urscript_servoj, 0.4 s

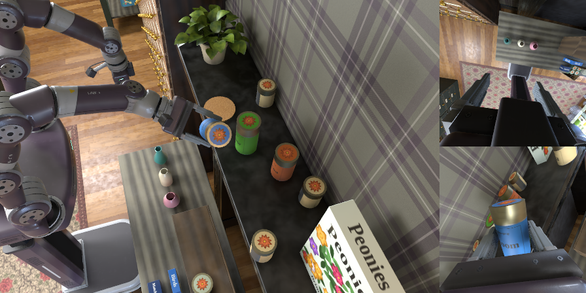R joints -15 1 18 96 -81 37 -42, 601 -191 1454, 80 -41 -43, -59 -58 -56, 63. L joints 0 11 -4 124 0 48 0, 395 189 1271, 0 0 -100, 0 -100 0, 94. Torso joints 919. Camera 461 -718 2215, 16 52 -84, 96 -29 0
servoj([-0.2575, 0.0103, 0.3171, 1.6818, -1.4219, 0.6512, -0.7278]) # right
rq_move(84) # right
servoj([-0.0006, 0.1855, -0.0659, 2.1706, -0.0010, 0.8367, 0.0012]) # left
rq_move(0) # left
set_torso([0.919])

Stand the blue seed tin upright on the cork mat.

servoj([-0.3854, 0.0181, 0.4304, 1.6648, -1.7855, 0.7474, -0.5800]) # right
rq_move(111) # right
servoj([-0.0001, 0.1844, -0.0656, 2.1720, 0.0000, 0.8354, 0.0001]) # left
